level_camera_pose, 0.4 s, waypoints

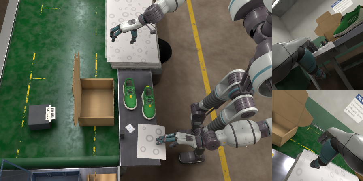R 27 1254 1100, -22 98 -1, -97 -22 -5, 92, tips 22 2 153, 30 114 155, 6 115 154. L 295 1497 560, -71 71 -5, 71 71 4, 106, tips 22 5 154, 30 -122 155, 6 -121 155. Base. Camera 1480, 7 85 52, 100 -8 0
R507813525478598499403478495092t500500500i500500500m500500500 L574874390429571495571571504106t500500500i500500500m500500500 B500500500

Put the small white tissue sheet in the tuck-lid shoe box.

R507814525478598498403478494093i500501500m500501500 L572872390430571495571570504079t500486500i500515500m500516500
